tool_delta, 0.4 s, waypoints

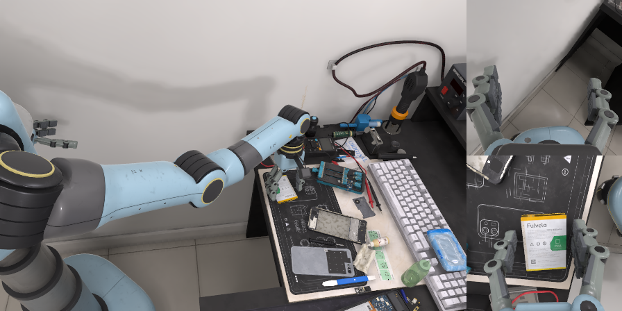R 189 883 599, 3 96 -27, -95 -5 -32, 72. L -435 803 713, 65 54 53, 71 -21 -67, 104. Camera 1656, 4 77 63, 100 -5 0

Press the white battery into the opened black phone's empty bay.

R499500503 L500500500
